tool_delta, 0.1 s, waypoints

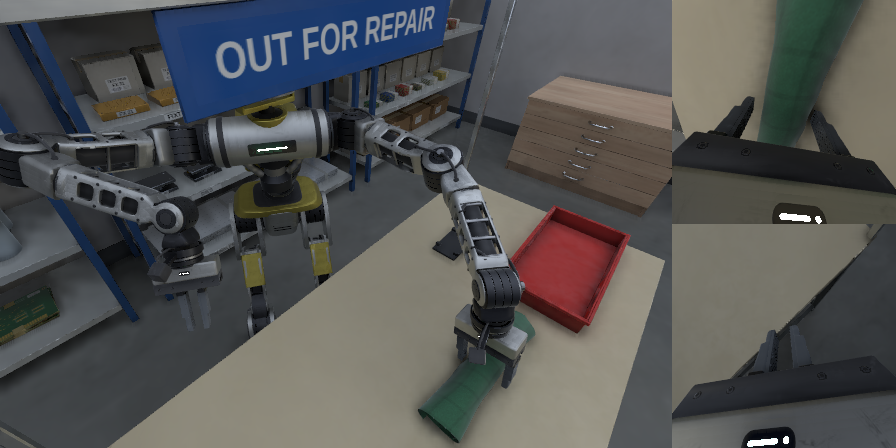R -262 548 366, 11 88 -46, -97 0 -23, 18. L 291 634 323, 14 98 -13, -66 19 72, 80. Base. Camera 668, 0 64 77, 100 0 0

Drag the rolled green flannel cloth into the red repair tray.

R499501499501501501500 L501501510500500500500 B500500500
